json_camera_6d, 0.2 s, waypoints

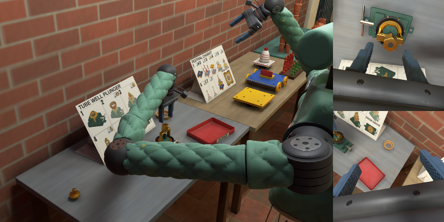R 321 -367 1662, -73 48 49, -10 -78 62, 110. L -3 28 1605, -2 88 48, -61 37 -70, 55. Camera 1008, 2 -88 -48
{"right": {"position": [0.321, -0.367, 1.662], "rotation": [-0.675, -0.404, -0.618, -0.098, -0.781, 0.617], "gripper": 0.110}, "left": {"position": [-0.003, 0.028, 1.605], "rotation": [0.792, 0.307, -0.528, -0.610, 0.365, -0.703], "gripper": 0.055}}

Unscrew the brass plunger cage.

{"right": {"position": [0.321, -0.367, 1.663], "rotation": [-0.674, -0.404, -0.619, -0.098, -0.781, 0.617], "gripper": 0.110}, "left": {"position": [-0.005, 0.050, 1.614], "rotation": [0.793, 0.306, -0.526, -0.609, 0.366, -0.704], "gripper": 0.055}}
